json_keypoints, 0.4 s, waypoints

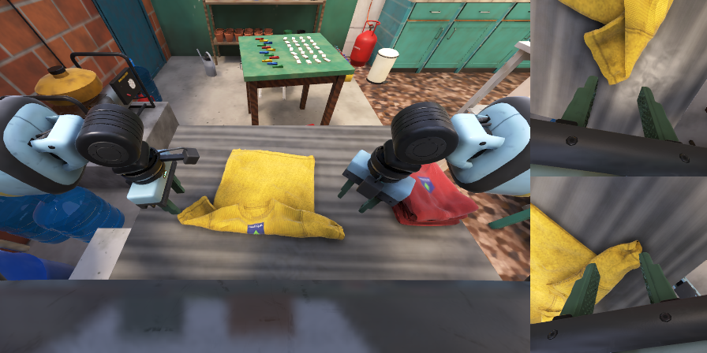R 401 -215 120, 0 8 -100, -66 -74 -6, 47. L 401 217 120, 3 -3 -100, -100 -8 -3, 47. Base. Head 0 54. Camera 193 0 505, 59 0 -81, 0 -100 0
{"right": {"points": [401.1, -225.5, 239.3, 422.7, -190.5, 121.7, 378.4, -240.1, 117.7]}, "left": {"points": [397.5, 221.1, 239.4, 368.1, 214.6, 118.6, 434.7, 219.9, 120.5]}, "base": [0.0, 0.0, 0.000], "head": [0.001, 0.944]}

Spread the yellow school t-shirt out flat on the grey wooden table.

{"right": {"points": [405.9, -197.3, 237.2, 418.2, -165.6, 117.4, 393.1, -227.3, 117.0]}, "left": {"points": [405.2, 201.0, 234.2, 374.3, 197.3, 113.9, 437.7, 205.3, 114.4]}, "base": [0.0, -0.2, 0.000], "head": [0.001, 0.941]}
